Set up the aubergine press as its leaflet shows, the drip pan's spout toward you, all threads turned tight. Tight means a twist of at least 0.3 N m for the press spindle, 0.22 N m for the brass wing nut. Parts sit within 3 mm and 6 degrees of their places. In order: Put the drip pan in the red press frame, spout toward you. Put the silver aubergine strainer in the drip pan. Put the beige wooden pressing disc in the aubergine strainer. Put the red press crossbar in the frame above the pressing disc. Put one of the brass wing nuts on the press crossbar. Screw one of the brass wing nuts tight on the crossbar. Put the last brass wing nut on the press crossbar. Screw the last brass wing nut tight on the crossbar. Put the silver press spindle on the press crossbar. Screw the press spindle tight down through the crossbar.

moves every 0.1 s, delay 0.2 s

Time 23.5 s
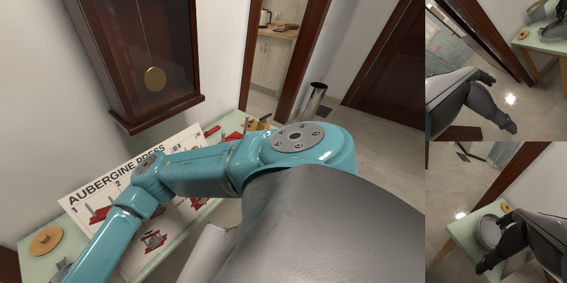C543 R418636254499600500415499553096t515489623i521604625m504602626e468582308 L360617182500600500560500420096t515512623i521394624m504394625e427555116 E437542

Ri500496500m500495500
Ri500497500m500495500
Rt500501500i500496500m500495500
Ri500496500m500495500
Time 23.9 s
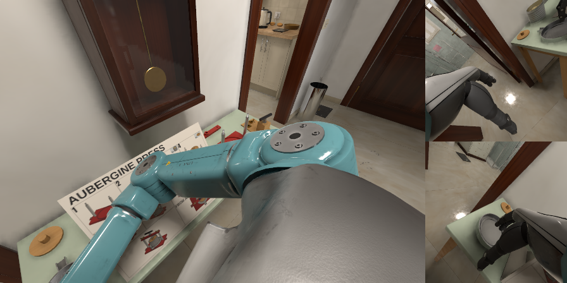C543 R418636254500600500415500553086t515495625i521597626m504596625e468582308 L360617182500600500560500420096t515512623i521394624m504394625e427555116 E437542

Rt500500499i500497500m500495500
Rt500503500i500496500m500495500
Rt500504500m500495500
Rt500504500i500496500m500495500
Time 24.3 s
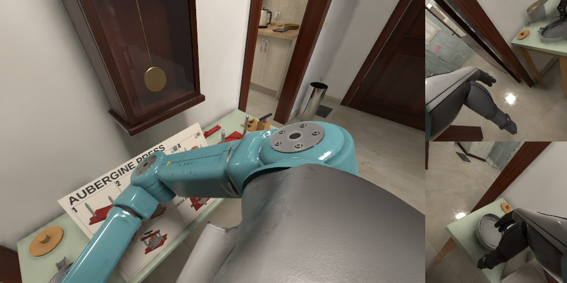C543 R418636254500600500415500553078t515497625i521593626m504589625e468582308 L360617182500600500560500420096t515512623i521394624m504394625e427555116 E437542

Ri500496500m500495500
Rt500503500m500495500
Rt500503500i500496500m500495500
Rt500503500i500496500m500495500
